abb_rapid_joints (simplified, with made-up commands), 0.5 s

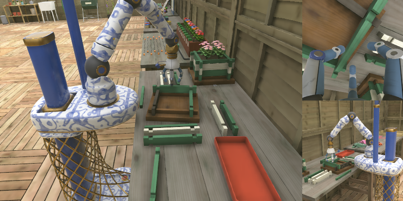R joints -33 31 2 109 -2 40 -45, 422 250 124, 0 0 -100, 15 99 0, 63, tips 0 -29 147, 39 22 146, -38 22 147. Torso joints 588. Base. Camera 321 -915 661, -2 87 -49, 100 0 -5
MoveAbsJ [-32.8,30.8,2.4,109.1,-2.1,40.2,-44.6], v10, fine, tool0;
g_MoveTo 62.8;
Set_thumb [0.0,-28.6,146.8];
Set_index [39.3,22.5,146.4];
Set_middle [-38.3,22.3,146.6];
Set_torso [588.0];
Set_base [0.0,0.0,0.0];

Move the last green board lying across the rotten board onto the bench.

MoveAbsJ [-32.3,31.8,2.6,109.7,-2.1,38.7,-45.2], v20, fine, tool0;
g_MoveTo 63.0;
Set_thumb [0.0,-29.0,146.8];
Set_index [38.7,22.7,146.5];
Set_middle [-38.6,22.4,146.6];
